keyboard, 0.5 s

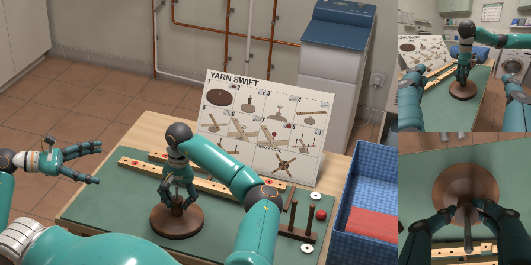R -36 1147 1304, -1 100 0, -91 -1 41, 25, tips 0 -21 145, 12 21 147, -12 22 147. L -257 994 1287, 99 7 10, 10 0 -100, 126, tips 0 75 145, 12 -74 147, -12 -74 147. Base. Camera 1225, 1 57 82, 100 -2 0

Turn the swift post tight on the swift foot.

R> w1 q25 z3 index 0 2 -1
